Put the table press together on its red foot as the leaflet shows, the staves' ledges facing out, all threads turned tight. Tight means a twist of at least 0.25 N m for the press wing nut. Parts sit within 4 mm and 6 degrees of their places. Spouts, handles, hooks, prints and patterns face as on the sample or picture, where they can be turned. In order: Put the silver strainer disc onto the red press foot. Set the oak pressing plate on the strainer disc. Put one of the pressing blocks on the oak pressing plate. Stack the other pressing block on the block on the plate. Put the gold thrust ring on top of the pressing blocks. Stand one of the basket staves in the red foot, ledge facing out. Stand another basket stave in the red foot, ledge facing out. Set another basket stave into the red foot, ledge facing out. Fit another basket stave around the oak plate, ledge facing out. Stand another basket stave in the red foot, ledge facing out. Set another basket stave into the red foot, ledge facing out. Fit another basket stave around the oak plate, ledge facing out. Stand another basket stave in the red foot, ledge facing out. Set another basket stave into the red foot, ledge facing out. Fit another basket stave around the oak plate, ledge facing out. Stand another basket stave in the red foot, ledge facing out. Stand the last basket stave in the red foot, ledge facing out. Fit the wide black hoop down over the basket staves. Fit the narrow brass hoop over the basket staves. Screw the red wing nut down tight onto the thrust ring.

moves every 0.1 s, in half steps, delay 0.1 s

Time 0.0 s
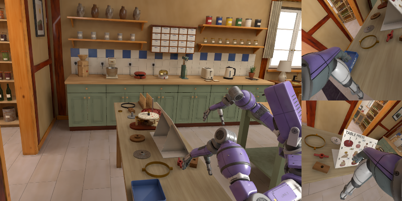C516 R607626593500600500412500547096t515488623i521606624m504606625r487607622e688613613 L563647487500600500589500454096t515512623i521394624m504394625r487393622e598638413

hold
R500496500 L500496500
R500488500e496496499 L500490500e499498504
R502478499e496490499 L500478500e498492507
R502470499e495480497 L500468500e500482506
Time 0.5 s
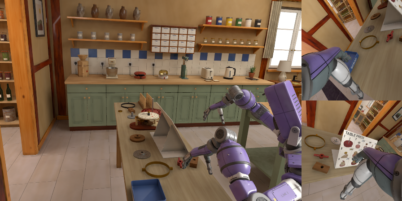C516 R607624593500600500412500547096t515488623i521606624m504606625r487607622e687613613 L563645487500600500589500454096t515512623i521394624m504394625r487393622e597638413

R500462500e497472497 L502460499e500474508
R499450498e496462495 L502452499e500466508
R500446500e496458493 L500446500501500502500e499462511
R500444500501500502500e496458493 L500444500e497462513
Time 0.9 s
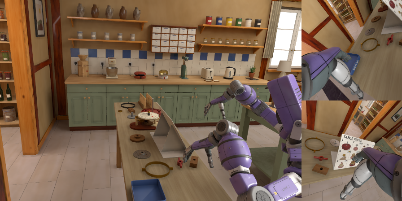C516 R607615593500600500411500547096t515488623i521606624m504606625r487607622e686607612 L564636487500600500589500454096t515512623i521394624m504394625r487393622e597632415

R500450500e498460494 L500450500e498464509
R500458500e501462496 L500460500e502466506
R502460499e501462496 L500462500e501464504
R500462500e501464496 L500462500e501466504
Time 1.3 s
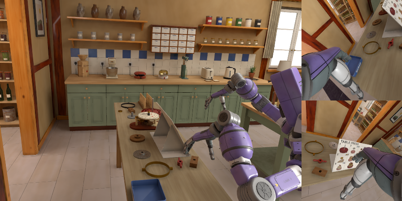C516 R607605593499600500412499547096t515488623i521606624m504606625r487607622e686598611 L564626487499600500588501453096t515512623i521394624m504394625r487393622e597625417

R500464500e499466496 L500462500e502468506
R500458500e501460496 L500456500e504464505
R502452499e503454495 L500452500e505456503
R502450499e505452495 L500452500e505454503
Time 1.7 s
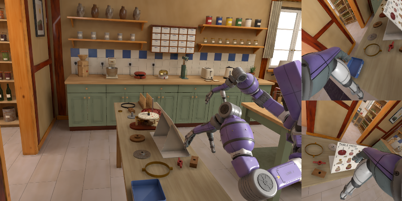C516 R608596593499600500412499547096t515488623i521606624m504606625r487607622e686591610 L564617487499600501589501454096t515512623i521394624m504394625r487393622e597617418

R502452499e504452493 L500454500500500500500e505456503
R500454500e504454493 L500454500e507458502
R499458498502500501500e507456494 L502456499e508458500
R499452498e508450492 L502450499501500502500e508452500
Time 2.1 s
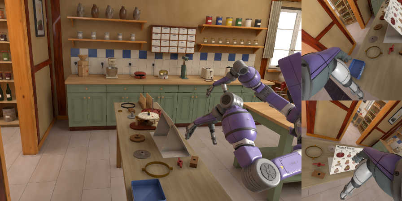C516 R608586593499600500412499547096t515488623i521606624m504606625r487607622e687581608 L564607487499600501589501454096t515512623i521394624m504394625r487393622e598608419

R502454499e508452492 L502456499e508456500
R502462499e506460492 L500464500e509464502
R500462500e508458492 L500462500e511460501
R500460500e509456489 L500458500e513458501
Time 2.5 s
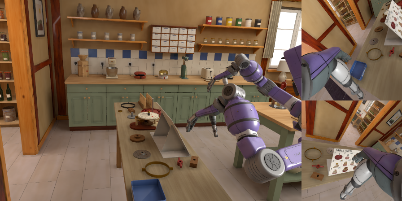C516 R608577592498600501412498547096t515488623i521606624m504606625r487607622e688571607 L564598487498600501588502453096t515512623i521394624m504394625r487393622e600599419

R500460500e511454488 L500460500e515458502
R500458500e512450484 L500458500e517456501
R498462501e514450482 L500462500e519456503
R499476502498500499500e514458482 L498474501499500498500e523462502
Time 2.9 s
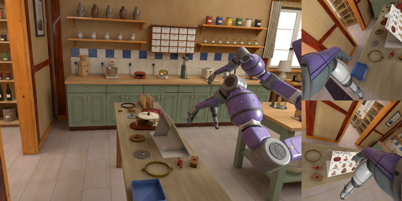C516 R608568592498600501412498547096t515488623i521606624m504606625r487607622e690561604 L564589487498600501588502453096t515512623i521394624m504394625r487393622e603589419

R496488501e512468482 L497486503e519472503
R494498502499500498500e505484488 L497496503499500498500e512488505
R495508504 L498508501e502504506
R499504502 L498504501
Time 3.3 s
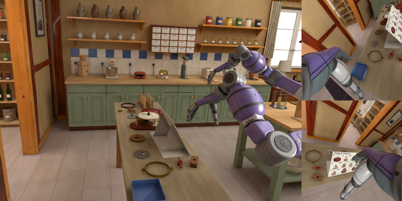C516 R607566593500600500411500546096t515488623i521606624m504606625r487607622e692554600 L564587487500600500588500453096t515512623i521394624m504394625r487393622e607584420

hold
hold
hold
hold
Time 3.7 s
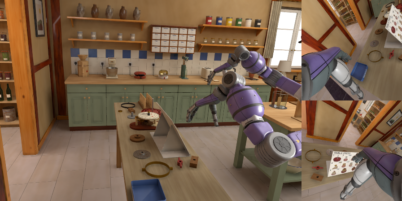C516 R607566593500600500411500546096t515488623i521606624m504606625r487607622e692555601 L563588487500600500588500453096t515512623i521394624m504394625r487393622e607585420

R499498498498502501500
R498498494494502502500
R497498490491504505500
R496498487485506506500e504498501
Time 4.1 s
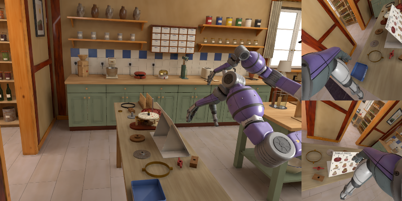C516 R607567592499600497412500547096t515488623i521606624m504606625r487607622e692555601 L563588487500600500588500453096t515512623i521394624m504394625r487393622e607585420

R495496481479508508500e507496502
R493494477476512509500e507498502
R492500473472514510500e507502504
R493494469466516512500e507502504
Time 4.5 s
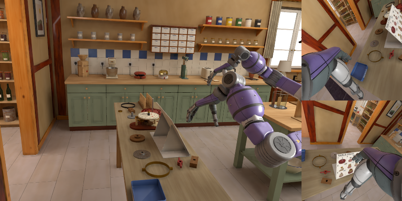C516 R605566587493598482416503554096t515488623i521606624m504606625r487607622e693555601 L563588487500600500589500453096t515512623i521394624m504394625r487393622e607585420

R492494465462518511500e510502506
R492490463455520511500e510502506
R493486460448522508500e514502506
R494482458444524508500e514504506
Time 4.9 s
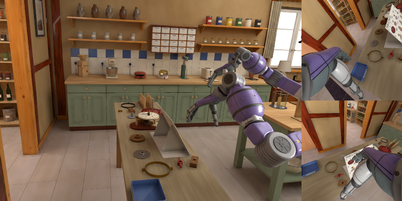C516 R603564579481588457423514562096t515488623i521606624m504606625r487607622e695555602 L563588487500600500588500453096t515512623i521394624m504394625r487393622e607585420

R494480456439528505500e514506506
R496474457434530502500e514506506
R497470459429532499500e517504508
R499466461422534495500e517504508
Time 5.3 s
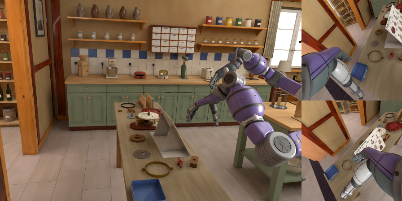C516 R601559569467560427435542564096t515488623i521606624m504606625r487607622e698556603 L563587487500600501589501453096t515512623i521394624m504394625r487393622e607584420

R500464465421534491500e517506508
R501456468415534487500e519504507
R504458476411534479500e519506507
R505456480406534475500e521506507
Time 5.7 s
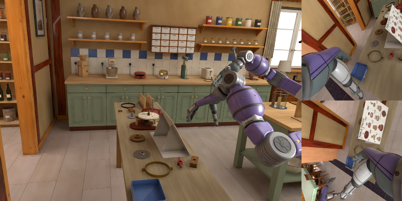C516 R601549561449515415454579542096t515488623i521606624m504606625r487607622e701557605 L563587487500600501588500453096t515512623i521394624m504394625r487393622e607584420

R506454486402532470500e521506507
R506458492398530464500e519508507
R506460498397528459500e523508508
R507458504394524457500e523506506
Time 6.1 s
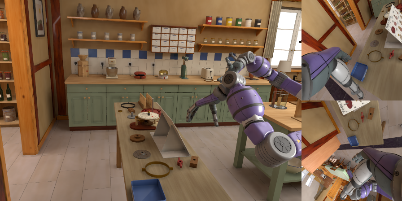C516 R601538559429473434479596484096t515488623i521606624m504606625r487607622e706559606 L563588487500600500588500453096t515512623i521394624m504394625r487393622e607584420

R511456509389522452500e523506506
R511456516382518450500e524506506
R507456523375514448500e524506506
R505452534367512448500e524504506
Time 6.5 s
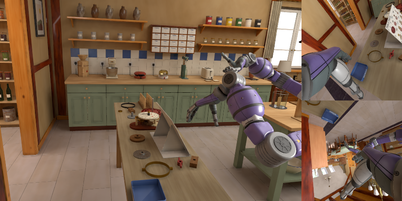C516 R602529563410463475500557418096t515488623i521606624m504606625r487607622e711560608 L563587487500600500588500453096t515512623i521394624m504394625r487393622e607584420

R500454550356512447500e526506505
R496460566355512452500e528504504
R494468583357516457500
R491498592366520461500
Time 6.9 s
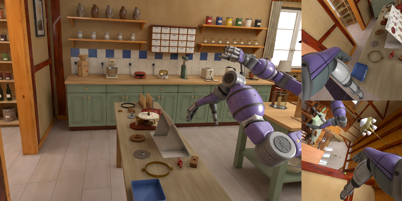C516 R601521576401493509494458409096t515488623i521606624m504606625r487607622e716560608 L563587487500600501588501453096t515512623i521394624m504394625r487393622e607584420

R492516598371524462500
R494540595379526462500
R498562590387528461500e517502501
R503578578395532461500e511504501
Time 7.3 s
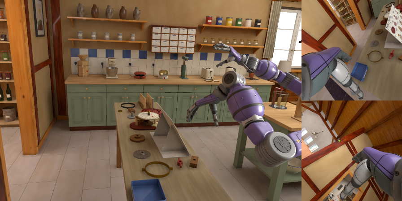C516 R600528596407534514464409481096t515488623i521606624m504606625r487607622e721559609 L563587487500600501588501453096t515512623i521394624m504394625r487393622e607584420

R510592564405534458500
R516594548417534457500
R515594531433532455500
R515584515450526454500
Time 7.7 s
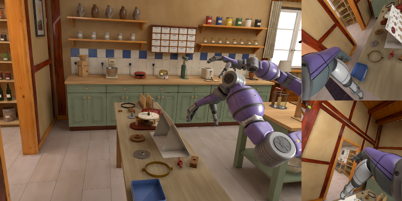C516 R603548608424565500443433548096t515488623i521606624m504606625r487607622e723560609 L563587487500600501588501453096t515512623i521394624m504394625r487393622e607584420

R512570499464520452500
R509556487480514452500
R502540479495504454500
R498528471503496453500e442480487
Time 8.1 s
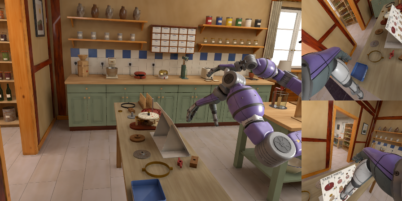C516 R606563607449586492434468568096t515488623i521606624m504606625r487607622e718557608 L563587487500600500589501453096t515512623i521394624m504394625r487393622e607584420

R495516466508488456500e437482484
R494510462511484459500e439482482
R495504466513482465500e445480480
R495500466513482471500e451484481
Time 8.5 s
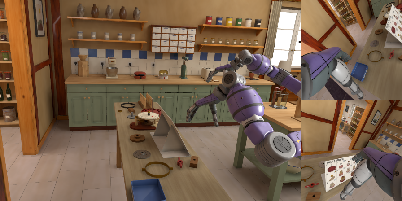C516 R607567600478597494421486560096t515488623i521606624m504606625r487607622e706553605 L563587487500600500589500453096t515512623i521394624m504394625r487393622e607584420

R496500472510484476500e462490484
R497502476507486479500
R499500482506488484500
R499498484503490489500
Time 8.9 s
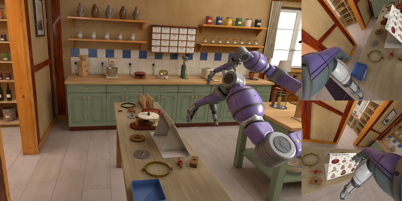C516 R607567595496600499413497550096t515488623i521606624m504606625r487607622e698550602 L563587487500600500588500453096t515512623i521394624m504394625r487393622e607585420

R501500489502494493500
hold
R500500500
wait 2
R516502506500498500500
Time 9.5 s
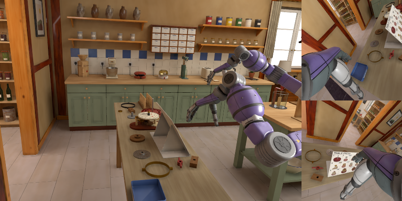C516 R607567593500600500412500547096t515488623i521606624m504606625r487607622e695549600 L563587487500600501588501453096t515512623i521394624m504394625r487393622e607584420

R537506512
R561520524500494500500
R576534535500492500500
R585546543500490500500
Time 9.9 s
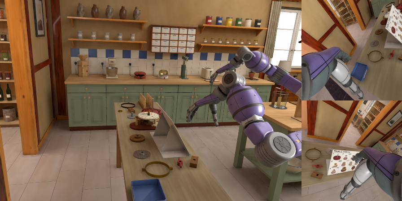C516 R614568595500600500411500545096t515488623i521606624m504606625r487607622e702551603 L563587487500600501588501453096t515512623i521394624m504394625r487393622e607584420

R583552545498488501500
R583558545498488499500
R585560544499488498500
R585556543499488498500
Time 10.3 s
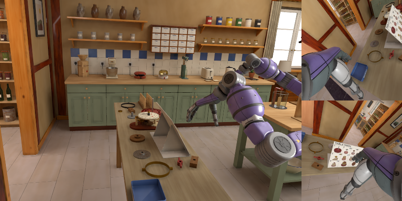C516 R631579604499600500407499537096t515488623i521606624m504606625r487607622e722561609 L563587487500600501588501453096t515512623i521394624m504394625r487393622e607585420

R587556542500488500500
R588552540500488500500
R592552538499490498500
R588546533499490498500
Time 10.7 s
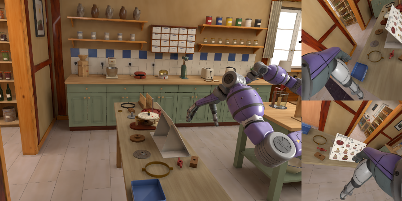C516 R650591613499600500404499529096t515488623i521606624m504606625r487607622e744568608 L563587487500600501588501453096t515512623i521394624m504394625r487393622e607585420

R583542530499492498500
R569530522500494500500
R547518514500496500500
R524510506
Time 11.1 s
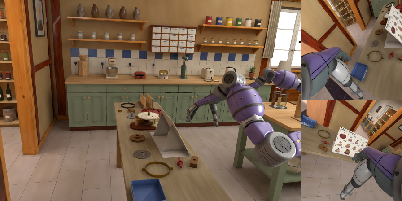C516 R667599619500600500403500523096t515488623i521606624m504606625r487607622e761572601 L564587487500600501588501453096t515512623i521394624m504394625r487393622e607584420

hold
hold
hold
hold
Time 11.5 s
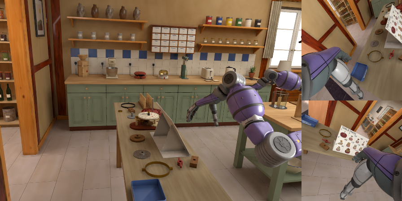C516 R670601620500600500403500522096t515488623i521606624m504606625r487607622e763572600 L563587487500600501589501453096t515512623i521394624m504394625r487393622e607584420

B502497500
B506493500
B511487500
B515482499
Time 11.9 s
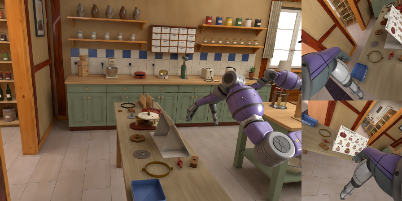C516 R670600621500600500403500522096t515488623i521606624m504606625r487607622e763572601 L563587489500600501588501453096t515512623i521394624m504394625r487393622e607584422

B519477499
B523473499
B526469499
B529466499
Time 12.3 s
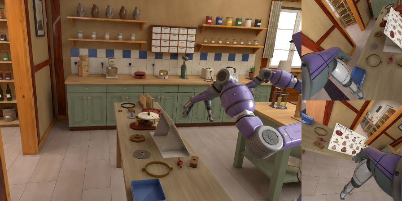C516 R667600635500600500403500523096t515488623i521606624m504606625r487607622e761572613 L560587502500600501588501453096t515512623i521394624m504394625r487393622e604585433

B530464499
B531463499
B531462499
B532462499
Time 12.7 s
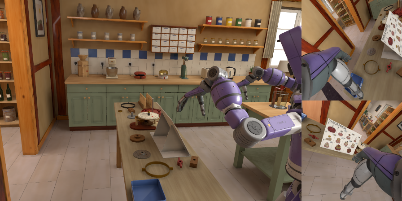C516 R663601655500600500403500523096t515488623i521606624m504606625r487607622e757572632 L556587523500600501588501453096t515512623i521394624m504394625r487393622e600585453

B531463499
B529465499
B527467499
B525471499
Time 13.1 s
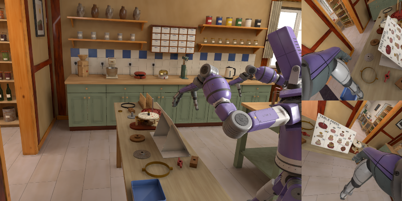C516 R660601675500600500403500523096t515488623i521606624m504606625r487607622e753572652 L552587543500600500588500453096t515512623i521394624m504394625r487393622e595584473

B522474499
B519478499
B514483500
R501498498 B510488500
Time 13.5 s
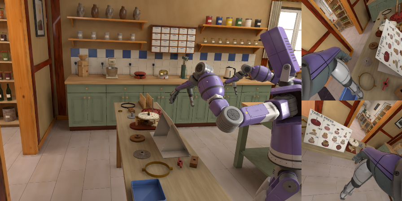C516 R657601688500600500403500524096t515488623i521606624m504606625r487607622e751572666 L549587557500600500588500452096t515512623i521394624m504394625r487393622e592584488

L501498496500500500500 B505494500
B504497500
B509498500
B520495499
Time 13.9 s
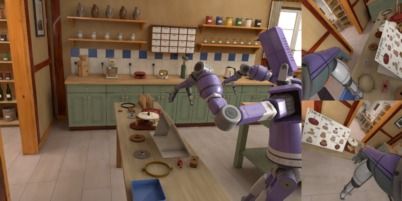C516 R656600691500600500403500523096t515488623i521606624m504606625r487607622e750572670 L548587560500600500588500452096t515512623i521394624m504394625r487393622e591584492

B532492499
L492506508 B542489499
B550486499
B557484498
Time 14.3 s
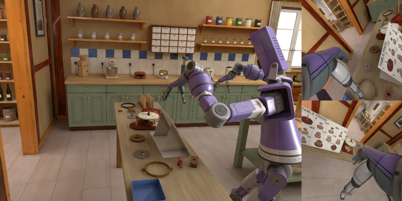C516 R646601701500600500403500524096t515488623i521606624m504606625r487607622e741572678 L538587570500600500588501452096t515512623i521394624m504394625r487393622e582584500

B562484498
L499500502 B566483498
B567482499
B566482499
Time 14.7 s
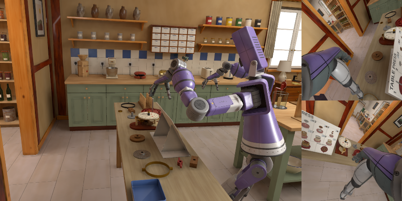C516 R627601720500600500403500524096t515488623i521606624m504606625r487607622e722572696 L518587590500600500588500452096t515512623i521394624m504394625r487393622e563584519

B564483498
B560484498
B555486498
B548488499
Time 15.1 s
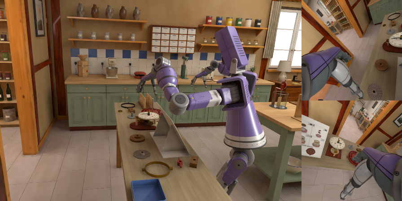C516 R608601740500600500403500525096t515488623i521606624m504606625r487607622e703572715 L498587610500600500587500451096t515512623i521394624m504394625r487393622e542584539

B539490499
B529492500
B518495500
hold
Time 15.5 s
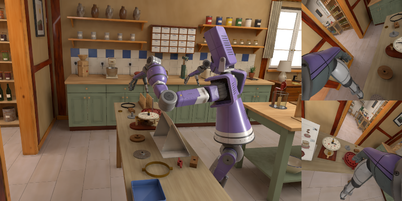C516 R596601751500600500403500525096t515488623i521606624m504606625r487607622e690572727 L486587621500600500587500451096t515512623i521394624m504394625r487393622e529584552

hold
hold
Lm500501500 B501500500
Li498500500m500515500r500508501
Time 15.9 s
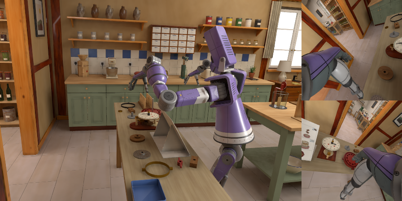C516 R597600750500600500403500525096t515488623i521606624m504606625r487607622e689572728 L487587621500600500587501451096t515512623i521394624m504394625r487393622e528584553

Li496500500m500547485r500538496
Li495500500m501556465r502563471
Li496500500m502544453r502555450
Lm502519463r503530453
